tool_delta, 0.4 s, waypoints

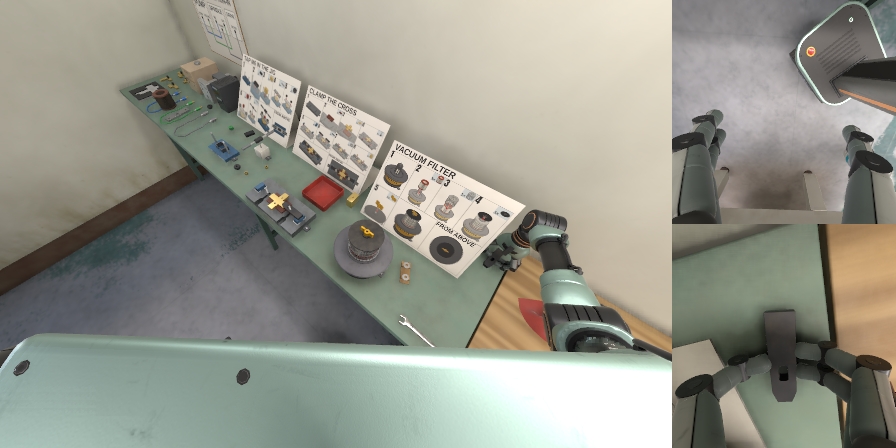R 563 749 327, 0 100 0, 61 0 -80, 21, tips 0 -20 129, 12 17 131, -12 17 130. L -329 777 -2, 0 100 0, 75 0 -67, 126, tips 0 75 145, 12 -74 147, -12 -74 147. Base. Camera 1609, 0 84 54, 100 0 0

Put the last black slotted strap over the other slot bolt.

R493528345500498500485t500509496i500491497m500492497 L500500500500500500500 B500500500
